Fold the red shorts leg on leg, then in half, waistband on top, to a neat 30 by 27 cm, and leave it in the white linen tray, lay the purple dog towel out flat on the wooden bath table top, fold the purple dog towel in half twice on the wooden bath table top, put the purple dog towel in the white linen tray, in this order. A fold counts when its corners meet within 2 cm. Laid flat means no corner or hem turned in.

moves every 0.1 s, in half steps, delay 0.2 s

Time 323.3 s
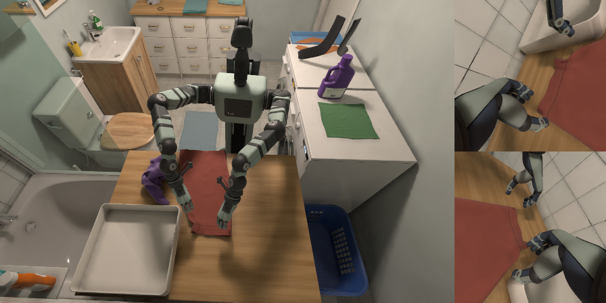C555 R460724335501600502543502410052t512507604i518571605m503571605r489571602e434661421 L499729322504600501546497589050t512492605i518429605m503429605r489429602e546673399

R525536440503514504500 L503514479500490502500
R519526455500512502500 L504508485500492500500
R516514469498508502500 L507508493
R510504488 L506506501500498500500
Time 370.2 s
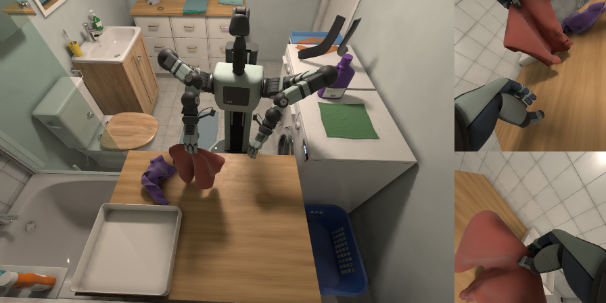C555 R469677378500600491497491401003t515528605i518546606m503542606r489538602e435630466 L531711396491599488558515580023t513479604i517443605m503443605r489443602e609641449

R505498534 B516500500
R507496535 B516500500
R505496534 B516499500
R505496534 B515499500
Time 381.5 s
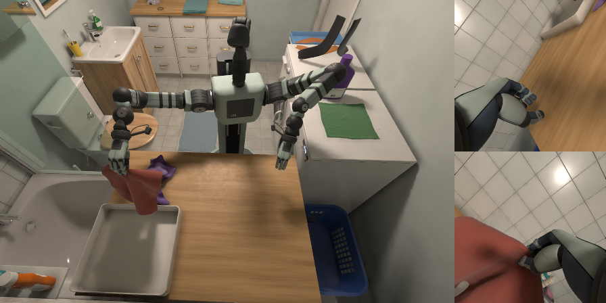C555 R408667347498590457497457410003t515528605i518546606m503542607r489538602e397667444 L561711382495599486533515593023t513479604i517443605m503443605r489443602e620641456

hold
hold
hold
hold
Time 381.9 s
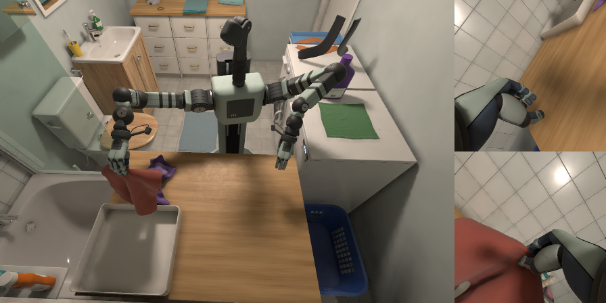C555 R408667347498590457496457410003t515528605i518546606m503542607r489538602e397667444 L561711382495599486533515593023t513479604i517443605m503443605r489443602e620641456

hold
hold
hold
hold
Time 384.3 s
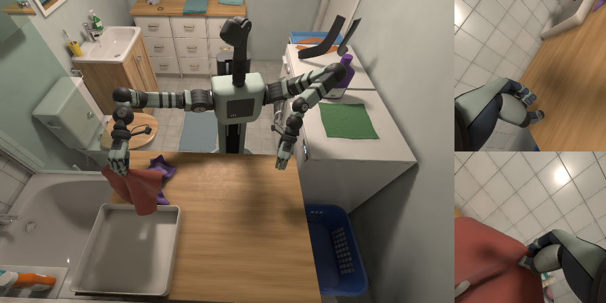C555 R408667347498590457497457410003t515528605i518546606m503542607r489538602e397667444 L561711382495599486533515593023t513479604i517443605m503443605r489443602e620641456

hold
hold
hold
hold
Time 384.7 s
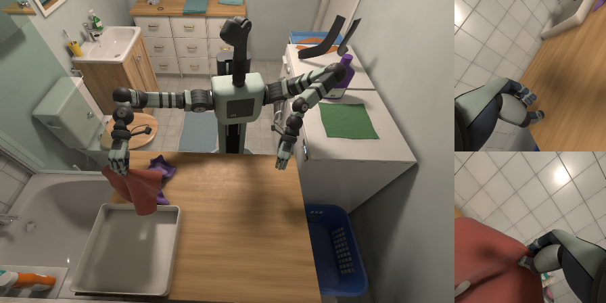C555 R408667347498590457497457410003t515528605i518546606m503542607r489538602e397667444 L561711382495599486533515593023t513479604i517443605m503443605r489443602e620641456

hold
hold
hold
hold
hold
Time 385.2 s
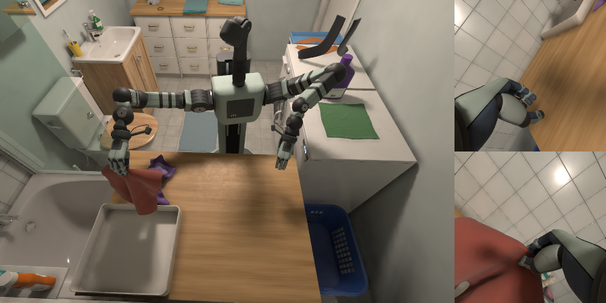C555 R408667347498590457497457410003t515528605i518546606m503542607r489538602e397667444 L561711382495599486533515593023t513479604i517443605m503443605r489443602e620641456

hold
R502498509502500499500
R502502514504500499500
R503504519508500501500
R504508523511500501500
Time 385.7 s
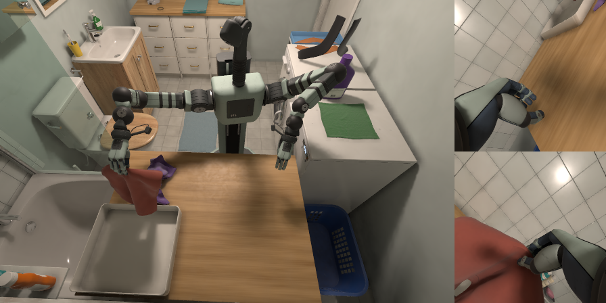C555 R408668348499591458496458409003t515528605i518546606m503542607r489538602e396667444 L561711382495599486533515593023t513479604i517443605m503443605r489443602e620641456

R502512524513500500500
R502516524516500500500
R503518519516500500500
R503518513516500500500
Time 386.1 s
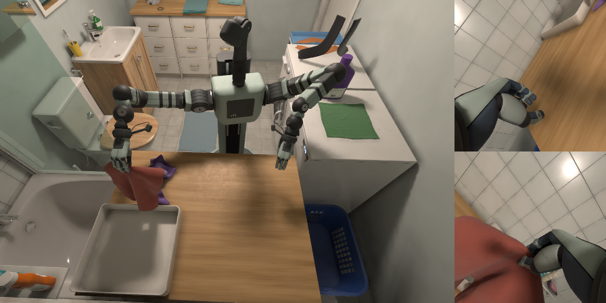C555 R408671353499595468497468405003t515528605i518546606m503542606r489538602e397666444 L561711382495599486533515593023t513479604i517443605m503443605r489443602e620641456

R502520506513502500500t505546470
R503522503510502499500
R501524502510500499500
R501526502510500499500
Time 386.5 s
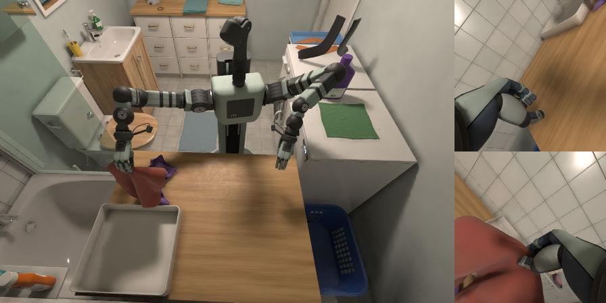C555 R409677354499597477496477403003t515528605i518546606m503542606r489537602e398664443 L561711382495599486533515593023t513479604i517443605m503443605r489443602e620641456

R503524500507500499500i498472484
R503520500506500500500
R500516500506500500500
R503510500
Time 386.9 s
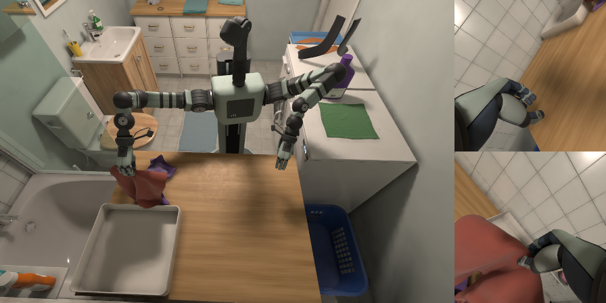C555 R409683354500599483496483401003t515528605i517546606m503542606r489537602e398665442 L561711382495599486533515593023t513479604i517443605m503443605r489443602e620641456

R503502500i498472484
hold
hold
hold
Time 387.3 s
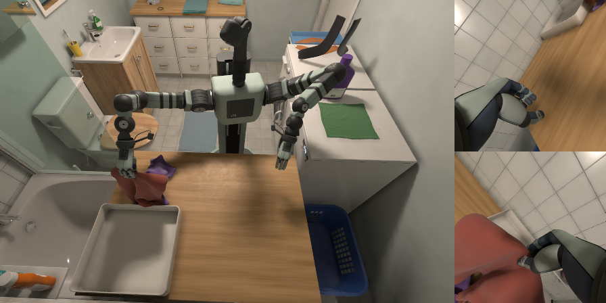C555 R409684353500599485496485401003t515528605i517546606m503542606r489537602e398665442 L561711382495599486533515593023t513479604i517443605m503443605r489443602e620641456

hold
hold
hold
hold
hold
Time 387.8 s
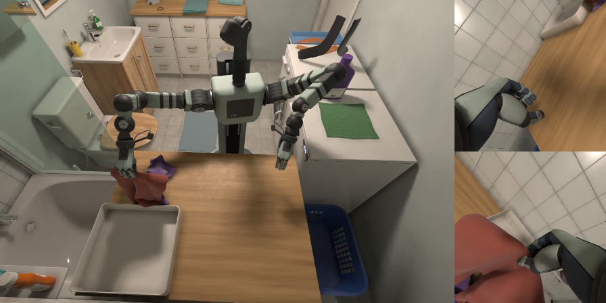C555 R409684353500599485496485401003t515528605i517546606m503542606r489537602e398665442 L561711382495599486533515593023t513479604i517443605m503443605r489443602e620641456

hold
R503500500
R502504496
R501510492
R501514486
R502516480
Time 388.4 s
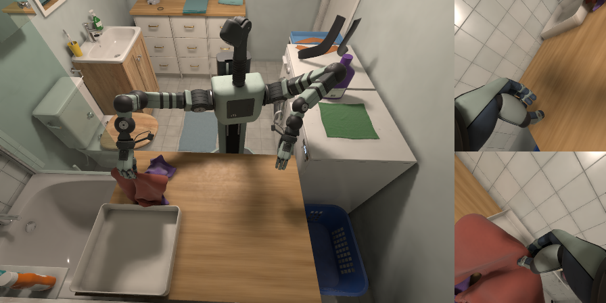C555 R409685352500599485496485401003t515528605i517546606m503542606r489537602e398665441 L561711382495599486533515593023t513479604i517443605m503443605r489443602e620641456

R502516477
R502516477
R502516477
R502514477
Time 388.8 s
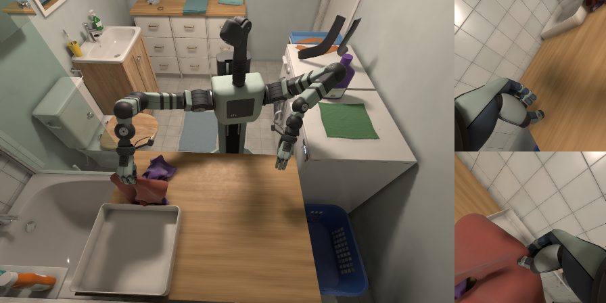C555 R408690347499599485496485401003t515528605i517546606m503542606r489537602e399665439 L561711382495599486533515593023t513479604i517443605m503443605r489443602e620641456

R500512476
R500512476497500500500
R501510473
R501508473497500500500
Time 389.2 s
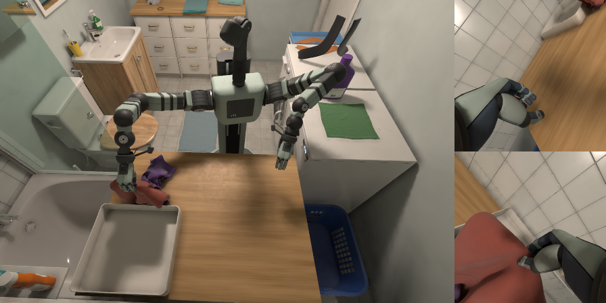C555 R408693342499599485496485401003t515528605i517546606m503542606r489537602e400665436 L561711382495599486533515593023t513479604i517443605m503443605r489443602e620641456

R501508473497500500500
R501510473497500500500
R501508473496500501500
R501508473
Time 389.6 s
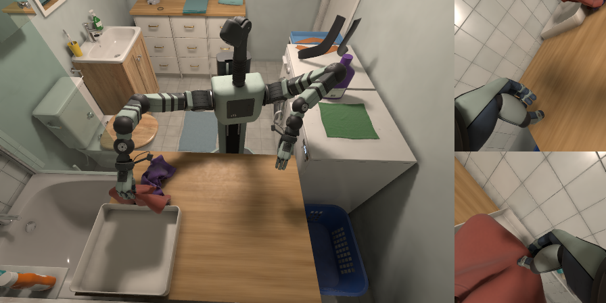C555 R408696334500599483497483402003t515528605i517546606m503542606r489537602e403664432 L561711382495599486533515593023t513479604i517443605m503443605r489443602e620641456

R501510473497500500500
R501510473494500500500
R502510475494502500500
R500512476494502500500
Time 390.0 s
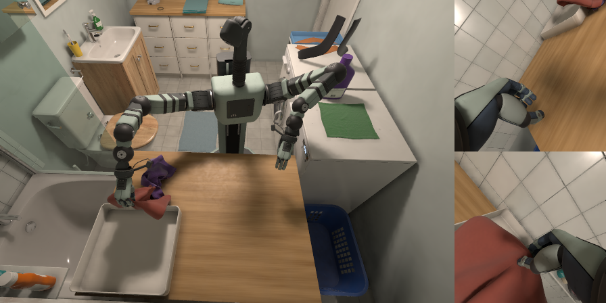C555 R408699328499598481497481402003t515528605i517546606m503542606r489537602e405664428 L561711382495599486533515593023t513479604i517443605m503443605r489443602e620641456

R502514475493500501500
R500516476493500501500
R500516476494500500500
R502516477494500500500
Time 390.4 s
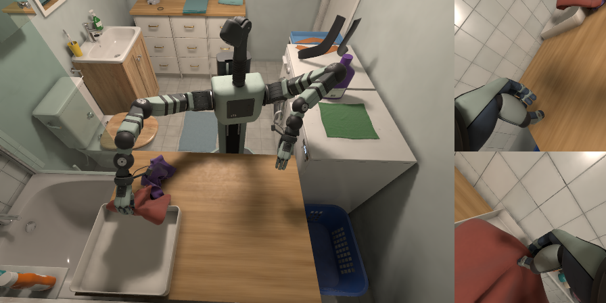C555 R408703321499597477497477403003t515528605i517546606m503542606r489537602e407665425 L561711382495599486533515593023t513479604i517443605m503443605r489443602e620641456

R502516477493500501500
R502514480493500501500
R500514484494500500500
R501510489
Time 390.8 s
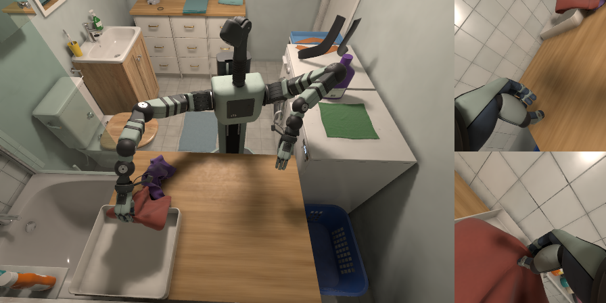C555 R407706316499596473497473404003t515528605i517546606m503542606r489537602e408667422 L561711382495599486533515593023t513479604i517443605m503443605r489443602e620641456

R502506493497502500500
hold
hold
hold
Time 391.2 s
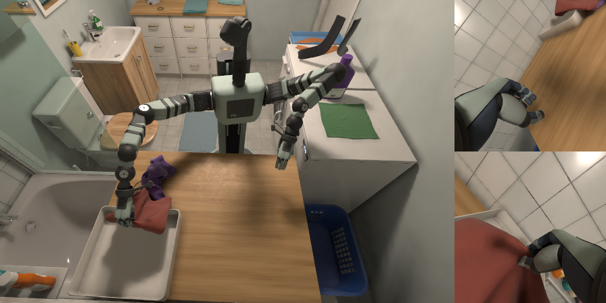C555 R407709313499596471496471404003t515528605i517546606m503542606r489537602e409669421 L561711382495599486533515593023t513479604i517443605m503443605r489443602e620641456

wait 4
R500496503 B500500501
R497496505 B500500502
R492498509 B500500504
R486498512500502500500 B500500506
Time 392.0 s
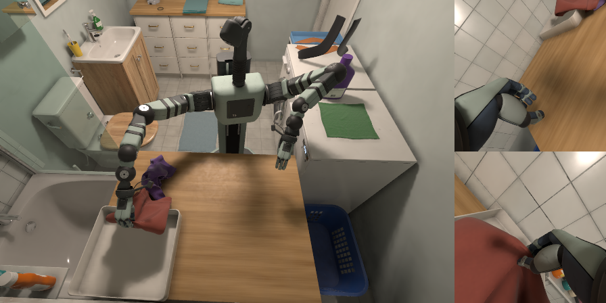C555 R407709313499596470496470405003t515528605i517546606m503542606r489537602e409669421 L561711382495599486533515593023t513479604i517443605m503443605r489443602e620641456

R482496515498504501500 B500500508
R477496519498506501500 B500500510
R474496522500506500500 B500500512
R469496522500506500500 B500500514
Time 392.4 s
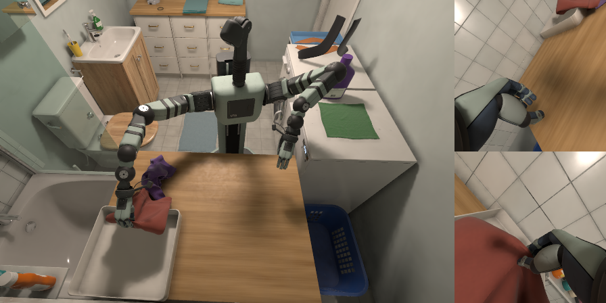C555 R407709313499595470496470405003t515528605i517546606m503542606r489537602e408669421 L563711383495599486531515594023t513479604i517443605m503443605r489443602e621641459

R464496526500506500500 B500500515
R461496528500506500500 B500500516
R457496530498508501500 B500500518
R455496533497508500500 B500500520
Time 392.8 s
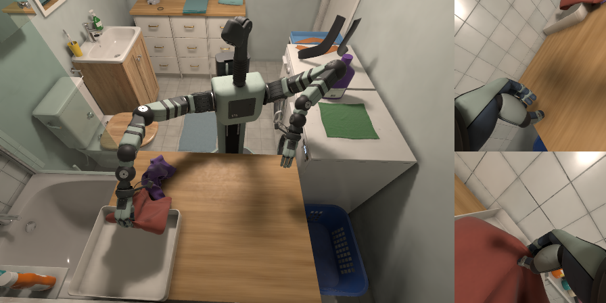C555 R407709313499596471496471404003t515528605i517546606m503542606r489537602e408671420 L568711385496599486527515595023t513479604i517443605m503443605r489443602e622641464

R453496534499508498500 B500500521
R449496535500508500500 B500500521
R448496537500510500500 B500500522
R447498539500510500500 B500500523
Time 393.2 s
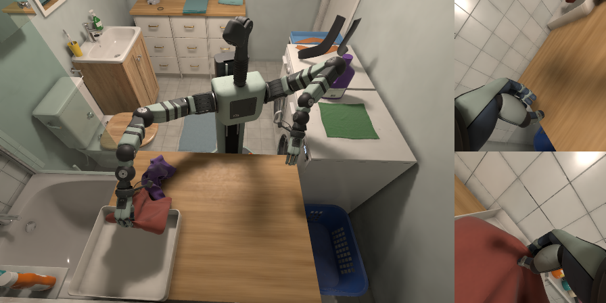C555 R407709313499595470496470405003t515528605i517546606m503542606r489537602e407674420 L574711388497599486521515597023t513479604i517443605m503443605r489443602e624641471

R446496538501510502500 B500500523
R446496539500510500500 B500500523
R444496539498510501500 B500500524
R444496540498510501500 B500500524
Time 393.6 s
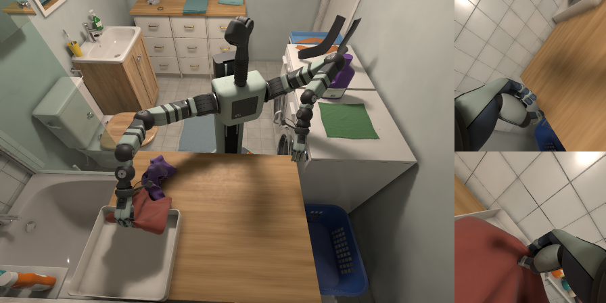C555 R407709313499596470496470405003t515528605i517546606m503542606r489537602e407678419 L581711393498599485514515598023t513479604i517443605m503443605r489443602e625641479

R446496539500510500500 B500500523
R445496538500510500500 B500500523
R447496537500508500500 B500500523
R449496537500508500500 B500500522
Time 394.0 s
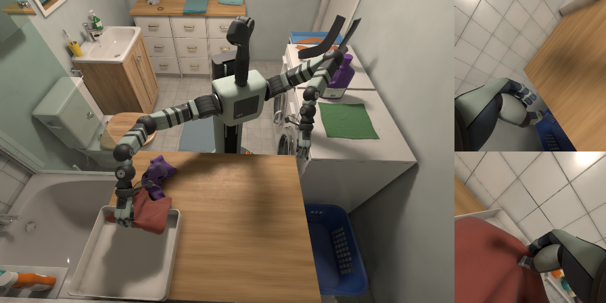C555 R406709313499595470496470405003t515528605i517546606m503542606r489537602e409685417 L588711398499599485507515599023t513479604i517443605m503443605r489443602e626641487

R450496535498510501500 B500500520
R453496532498510501500 B500500519
R456496530501508502500 B500500519
R459496528501506502500 B500500518
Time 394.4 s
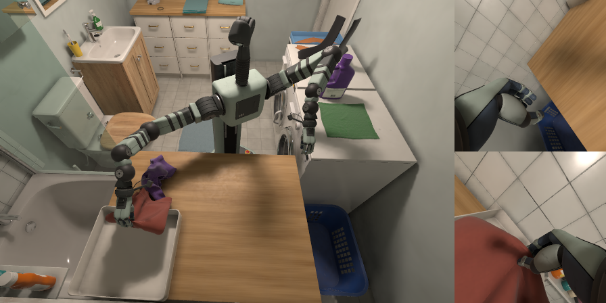C555 R406709313499595470496470405003t515528605i517546606m503542606r489537602e411692414 L594711403500599485500515599023t513479604i517443605m503443605r489443602e626641494

R463496526500506500500e492504513 B500500516
R466496524500506500500e494506513 B500500514
R472496522500506500500 B500500512
R475496519498506501500 B500500511
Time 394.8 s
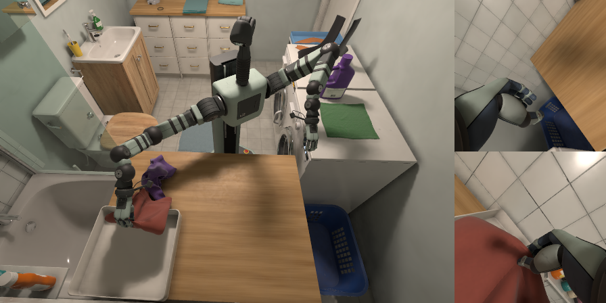C555 R407709313499595470497470405003t515528605i517546606m503542606r489537602e413694412 L599711407500599485496515599023t513479604i517443605m503443605r489443602e626641498

R479498515 B500500509
R485496513500502500500 B500500507
R488496510 B500500505
R493496506500502500500
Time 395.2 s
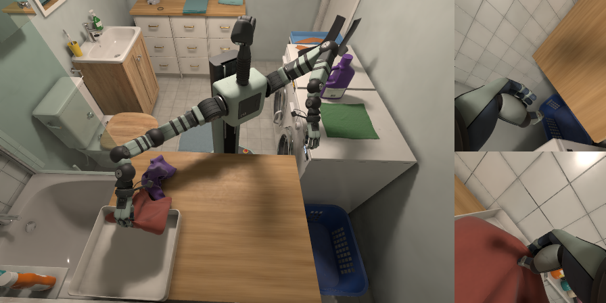C555 R407709313499595470497470405003t515528605i517546606m503542606r489537602e415696410 L601711410501599485492515599023t513479604i517443605m503443605r489443602e625641502

hold
hold
hold
hold
